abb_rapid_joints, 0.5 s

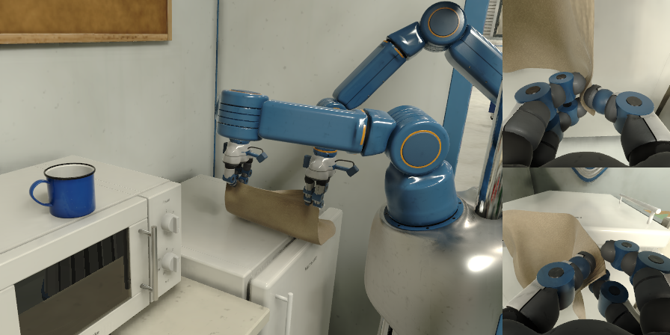R joints -55 60 4 98 -24 38 -57, 281 242 1003, 4 4 -100, -71 71 0, 0, tips 0 -2 115, 16 23 115, -19 11 121. L joints 74 65 78 98 90 -81 158, 456 417 995, 6 6 -100, -71 71 0, 0, tips 0 9 112, 16 -10 114, -16 -9 114. Torso joints 286. Camera -715 722 1426, 91 -27 -31, -27 -96 5
T_ROB_R: MoveAbsJ [-54.8,60.4,3.8,98.1,-24.5,38.1,-56.8], vmax, fine, tool0;
T_ROB_R: g_MoveTo 0.0;
T_ROB_R: Set_thumb [0.0,-1.9,114.6];
T_ROB_R: Set_index [15.6,23.5,115.1];
T_ROB_R: Set_middle [-18.8,10.8,120.7];
T_ROB_L: MoveAbsJ [74.2,65.3,78.5,98.4,90.1,-81.4,157.9], vmax, fine, tool0;
T_ROB_L: g_MoveTo 0.0;
T_ROB_L: Set_thumb [0.0,9.2,111.6];
T_ROB_L: Set_index [15.8,-9.7,114.3];
T_ROB_L: Set_middle [-15.6,-9.2,114.4];
Set_torso [285.8];

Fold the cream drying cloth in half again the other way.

T_ROB_R: MoveAbsJ [-58.6,63.3,3.1,95.9,-22.4,37.5,-55.3], vmax, fine, tool0;
T_ROB_R: Set_thumb [0.0,5.1,108.9];
T_ROB_R: Set_index [15.2,22.0,114.5];
T_ROB_R: Set_middle [-14.8,-0.6,115.3];
T_ROB_L: MoveAbsJ [78.8,66.3,79.4,99.9,89.1,-80.8,155.4], vmax, fine, tool0;
T_ROB_L: Set_thumb [0.0,7.9,110.9];
T_ROB_L: Set_index [15.4,-8.7,113.8];
T_ROB_L: Set_middle [-15.4,-8.4,113.9];
